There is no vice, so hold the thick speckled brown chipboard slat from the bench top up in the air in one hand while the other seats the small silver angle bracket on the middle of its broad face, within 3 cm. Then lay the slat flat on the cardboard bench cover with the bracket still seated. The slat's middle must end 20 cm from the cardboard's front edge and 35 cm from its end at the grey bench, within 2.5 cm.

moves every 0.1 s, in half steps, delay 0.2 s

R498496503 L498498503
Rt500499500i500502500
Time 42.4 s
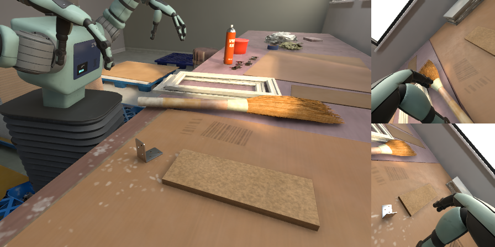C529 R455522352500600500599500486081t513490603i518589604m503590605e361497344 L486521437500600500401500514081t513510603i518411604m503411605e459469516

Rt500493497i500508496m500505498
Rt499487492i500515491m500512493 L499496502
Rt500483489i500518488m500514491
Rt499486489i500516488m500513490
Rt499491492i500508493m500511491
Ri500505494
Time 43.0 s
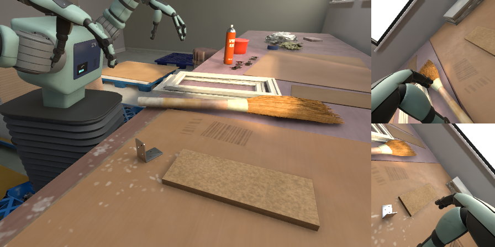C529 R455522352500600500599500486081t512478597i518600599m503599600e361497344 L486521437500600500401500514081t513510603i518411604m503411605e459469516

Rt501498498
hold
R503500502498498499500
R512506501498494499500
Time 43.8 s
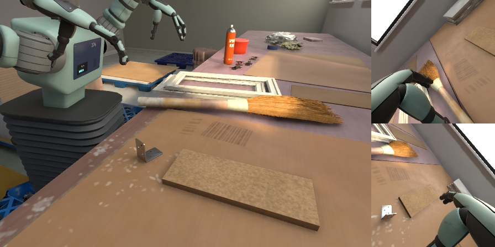C529 R457524351500600499600500491081t512469589i518610590m503610591e363497342 L486521437500600500401500514081t513510603i518411604m503411605e459469516

R558536501494466498500
R560538501494466498500
R559538500494468498500
R559538500494468498500
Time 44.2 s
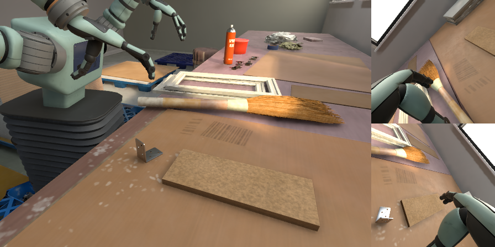C529 R470532351501600496599500514081t512469589i518610590m503610591e375500337 L486521437500600500401500514081t513510603i518411604m503411605e459469516

R559536500494466498500
R559538500494466498500
R559538500494468498500
R559536500494468498500
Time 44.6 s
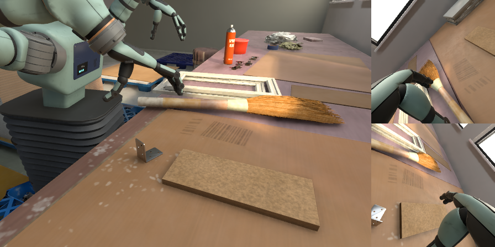C529 R483541350502600492592501539081t512469589i518610590m503610591e389504334 L486521437500600500401500514081t513510603i518411604m503411605e459469516

R559536500494466498500
R559538500494466498500
R559538500494468498500e580534512
R559538500494468498500e577532519
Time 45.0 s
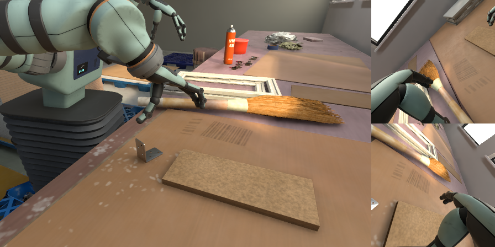C529 R497551349505599489579502561081t512469589i518610590m503610591e405511333 L486521437500600500401500514081t513510603i518411604m503411605e459469516

R559536500494466498500
R559536500494466498500
R559538500494468498500
R559542500492468497500
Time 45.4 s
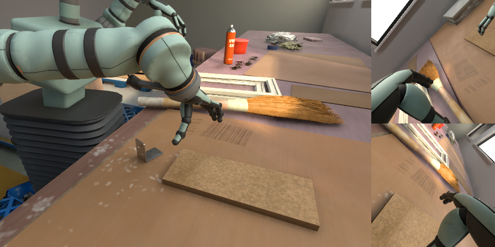C529 R511560348508599488561505579081t512469589i518610590m503610591e422518337 L486521437500600500401500514081t513510603i518411604m503411605e459469516

R549550500494472498500
R534558500494480498500
R519552501497490498500
R506538502498496499500
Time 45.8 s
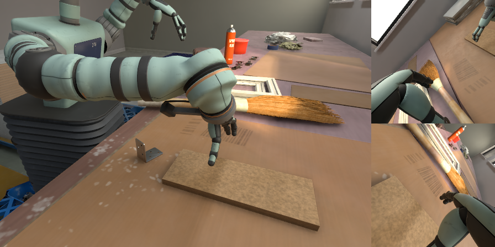C529 R524571348512598487540507591081t512469589i518610590m503610591e441527348 L486521437500600500401500514081t513510603i518411604m503411605e459469516

R498520503
hold
R496496502
hold
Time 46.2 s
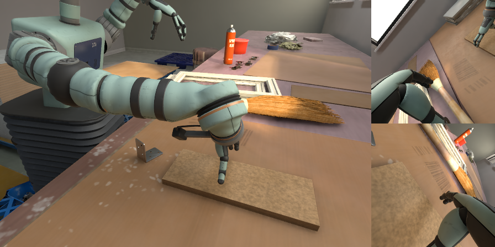C529 R527580347513598487535508593081t512469589i518610590m503610591e446532353 L486521437500600500401500514081t513510603i518411604m503411605e459469516

Lm500501500
R495502504 Lt500494501i500506501m500506500
R493510503 Lt500489501i500511501m500512500
R492520501 Lt500489501i500512501m500512500
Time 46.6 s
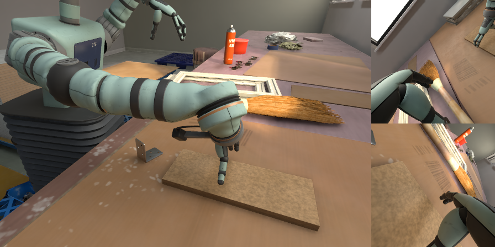C529 R527581347513598486535508593081t512469589i518610590m503610591e446532353 L486521437500600500401500514081t513510603i518411604m503411605e459469516

R490530503 Lt500488500i500511500m500512500
R492530504501500498500 Lt500489500i500511500m500512500
R493522503504500498500i500498501 Lt500488500i500511500m500512500
R494512501t500504504i500497503m500497503 Lt500493500i500507500m500507500
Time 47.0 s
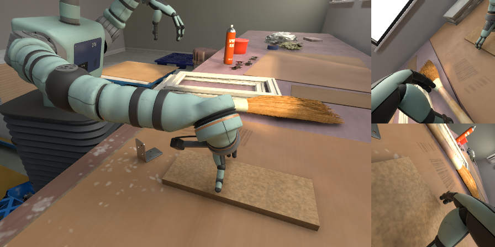C529 R526587347513598486535508593081t512469589i518610590m503610591e445535352 L486521437500600500401500514058t513496605i518426606m503426605e459469516

R496506502503500500500t500506504i500495503m500497501 Lt500489499i500505499m500503499
R496506502t501516510i500489506m500494503 L499500502499498502500t500499500i500502500m500502500
Rt501518511i500488506m500494502 L504506501497494505500t500497500i500503500m500503500
R501506508503500500500t502513509i500493504m500497501 L511512498494488508500t501489498i500509499m500505499
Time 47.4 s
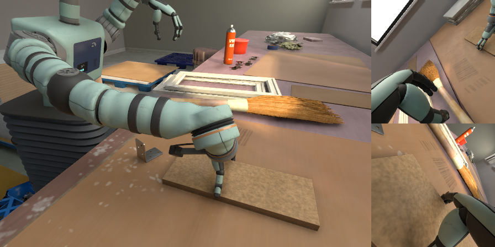C529 R525589347514598488535506593081t511469589i518607592m503608592e445537352 L486521438500600500401500514037t513485604i518436605m504435605e459469516

R505506518t502511508 L516518494491482513500t500498500i500502500m500502500
R512508535t502510507i500497502m500501500 L519522494489478516500t500491499i500506499m500503500
R518508554t502506505i500500501m500502500 L521526495487476518500t499505501i500497501m500499501
R523506568504498498500t502505504i500501500m500503500 L521528495486474520500i500497500
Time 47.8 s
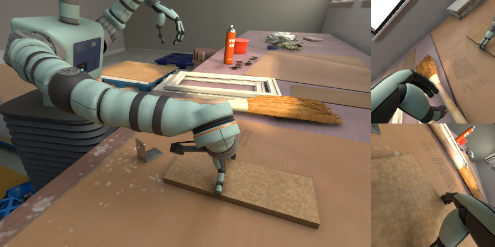C529 R526589349514598488536507593081t510470590i518603594m503604594e445537353 L488525436492600494400492504028t513480604i518441605m504438605e461471515

R526506574i500499501m500501500 L521528495485472521500
R527508577t502506504 L521528495485472521500
R524508578504498501500 L521528495486474520500
R515506579504496501500 L521528495486474520500
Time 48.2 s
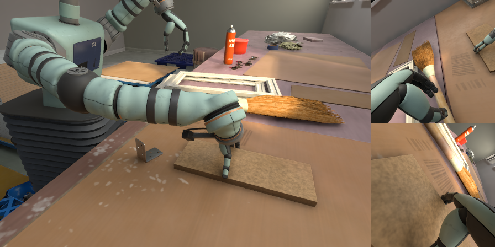C529 R532589363515598487535507593081t510470590i517605594m503606594e448537356 L492531434479596481404476485033t512483605i518438605m504438605e467477514

R504506581504496498500 L521528495486474520500
R486506576 L519528494486474520500
R465506568504496498500e480500473 L519528494486474520500
R445506557 L518528495486472520500
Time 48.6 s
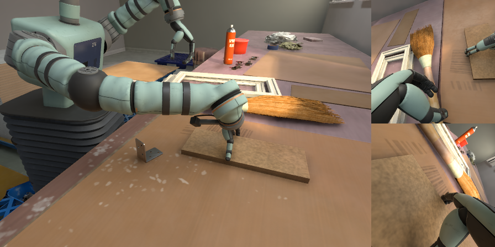C529 R535589379515598488534507594081t509470589i517605594m503606594e451538359 L496538432470589466414459470033t512484605i518438605m504438605e472484513

R432506545504496501500 L518528495486472520500
R426506536 L516528494486474520500
R422506531504496501500 L519530494486474520500
R422506528504496501500 L518530495486472520500
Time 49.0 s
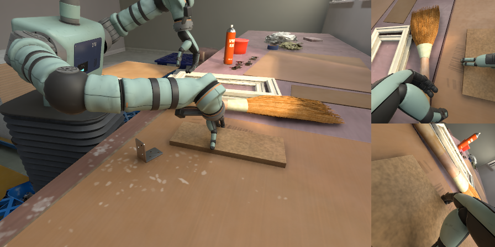C529 R524589390516598488531507595081t508470589i516605594m503606594e444536351 L501544430465580451429443458033t512484605i518438605m504438605e476492514

R422506528503496502500 L516530494486472520500
R424506528503496502500 L518528495486474520500
R430506527 L518530495485474521500
R443506521504498501500e475492483 L516530494485474521500
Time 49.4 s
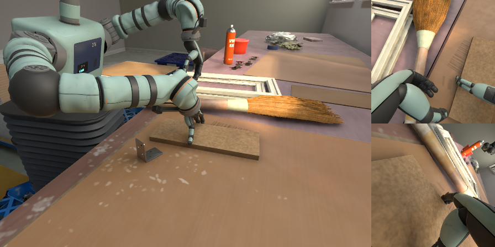C529 R508589396516598488529507596081t508470589i516605594m503606594e435533343 L505551428465569436448429452033t512484605i518438605m504438605e480501514

R457506516 L516530494486472520500
R473500510503498502500t505505505i501498501 L516534491486474520500
R487490505t506502503i501501499m500502499 L513538485487474518500
R488478506500500500500t505499500i501504497m500504498 L506548475490478515500
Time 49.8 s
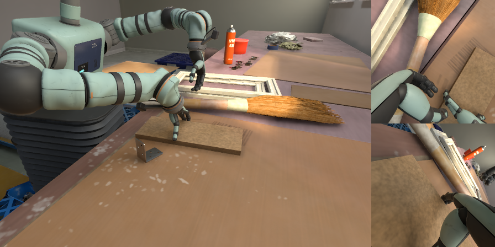C529 R497589400516598489528506596081t507470589i517605594m503606594e429530339 L509558426470556423471417452033t512484605i518438605m504438605e482510516

R478466514497500500500t504498498i501505496m500505497 L496556463492484511500
R463468518496500502500m500503498 L491550464495492507500
R451480524493500503500t500499499i500500501m500499500 L491534474
R455490522493500503500t500501501i500499500m500499500 L493518485
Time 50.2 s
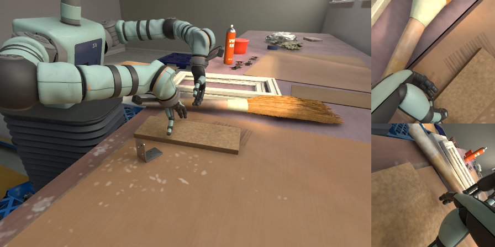C529 R494584402515598487527508596081t513470590i518609590m503610592e428528339 L510569419476547415487412455033t512484605i518438605m504438605e484520512

R466494518t500506505i500496503m500497502 L496506495
R480496511499500502500t500502503i500498502m500498502
R492498504t500504503i500497503m500499501
Rt500510506i500492505m500496502 L498498503
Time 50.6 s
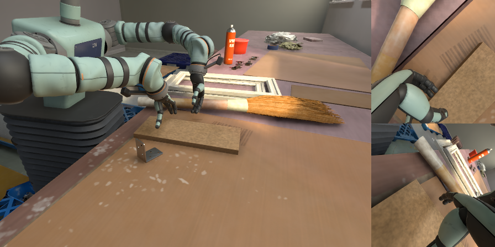C529 R485582406514598484527512596081t513472592i518607592m503608592e426524338 L509573416476547415487412455033t512484605i518438605m504438605e483524508

Rt500500499i500498501m500499501
Rt500497498i500502498
hold
R498496503 L498496503
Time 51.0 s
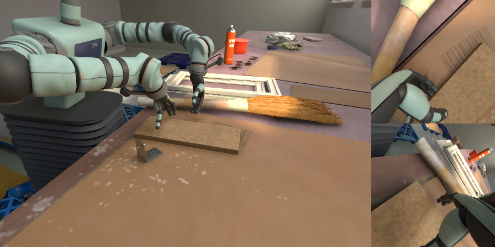C529 R485583406513598484527512596081t513476595i518603595m503606594e426524338 L510573416476547415487412455033t512484605i518438605m504438605e483524508

R497494505m500501500 L497494505
hold
hold
hold
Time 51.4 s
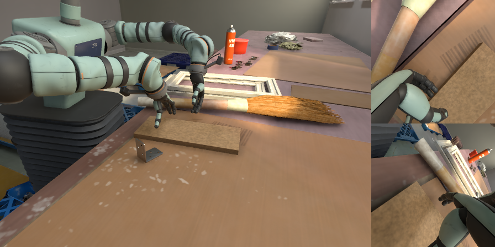C529 R485582406513598484527512596081t513472592i518606592m503607594e426524338 L509573416476547415487412455033t512484605i518438605m504438605e483524509

R498508499498498499500
R501520496
R501526496503498500500
R499524494506498499500
R498516496504500498500
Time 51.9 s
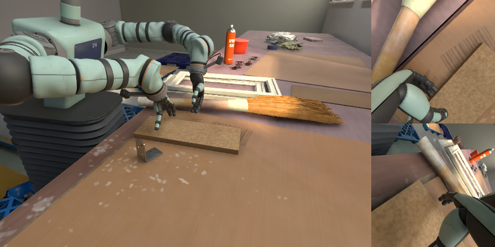C529 R485585405514598483526513596081t513472592i518606592m503608594e426525338 L509573416476547415487412455033t512484605i518438605m504438605e483524509

R497508498504500498500
R497506500506500499500
R498508499507500497500 L498498503
R498510499507500497500t502501501
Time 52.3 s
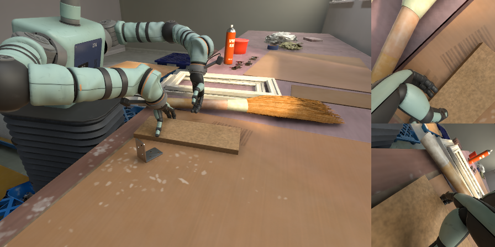C529 R485588404515598487525509596081t512472592i518606592m503608594e424528337 L509573416476547415487412455033t512484605i518438605m504438605e483524509

R498512499507500500500
R500512497508500499500
R500514497508500499500t504502502
Rt504502503
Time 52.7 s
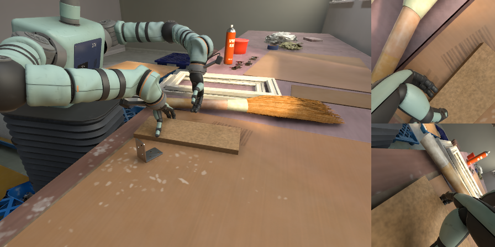C529 R485589405516598488526507596081t511471591i518606592m503608594e424528337 L509573416476547415487412455033t512484605i518438605m504438605e483524509

Rt504503503
Rt505503504
Rt505504504
Rt505504504
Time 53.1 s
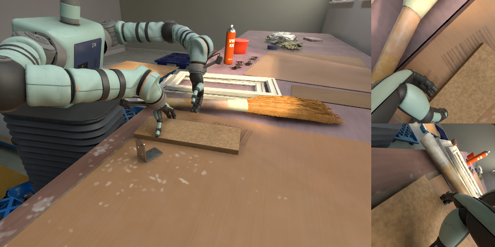C529 R485589405516598488526508596081t511470590i518606592m503608594e424528337 L509573417476547415487412455033t512484605i518438605m504438605e483524509

Rt505505504
L500498497
L501498496
Rt506506504 L501498496
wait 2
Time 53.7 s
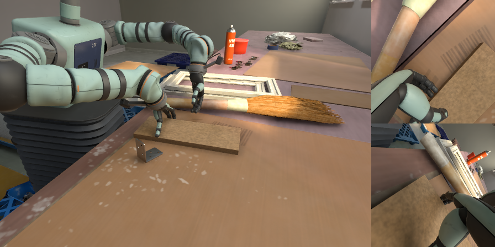C529 R485589404516598488526508596081t512470590i518606592m503608594e424528337 L509573416476547415487412455033t512484605i518438605m504438605e483524508

R497512498
R497512498511500498500
R497514498514500498500
R497514498514500498500t502506505i500496503m500494504
Rt501505505
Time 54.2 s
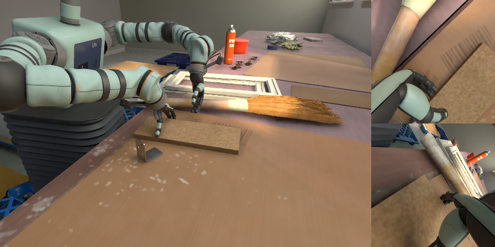C529 R485589404516598489526507596081t512470590i518607592m503608594e423528336 L509573416476547415487412455033t512484605i518438605m504438605e483524508

Ri500496503m500494504
Ri500497503m500495504
Ri500497503m500494504
Ri500496503m500493504
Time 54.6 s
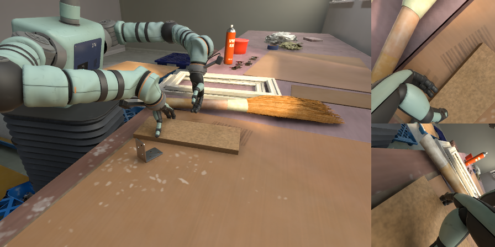C529 R485589404517598490526505596081t510470590i518603595m503603597e423528336 L509573416476547415487412455033t512484605i518438605m504438605e483524508

Rt503505505i500499501m500492504
Rm500492504
Rt503505504m501492504
Rt503506504m501491504
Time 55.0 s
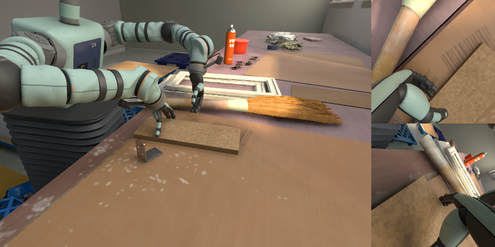C529 R485588404517598491526505596081t510471591i518601597m503601600e422528336 L509573416476547415487412455033t512484605i518438605m504438605e483524508

Rm501490504
R500522500
Rt502502502m500489504
Rt502501501i500496502m500493502
Rt502507505i500492504m500491502
Rt503514508i500487505m501488502
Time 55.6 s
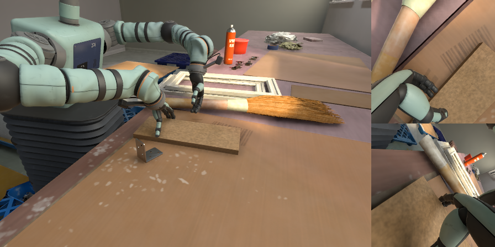C529 R485588404517598491526504596081t510472593i518602597m503600602e422528336 L509573416476547415487412455033t512484605i518438605m504438605e483524508

Rt503520511i500483506m501486503
hold
hold
Rt503520510i499486505
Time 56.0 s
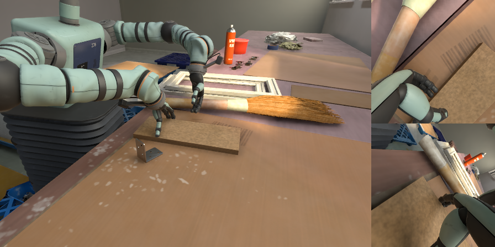C529 R485588404517598491526504596081t510472593i518598599m503598602e422528336 L509573416476547415487412455033t512484605i518438605m504438605e483524508

hold
hold
R500522497516498499500
R500518497524498497500
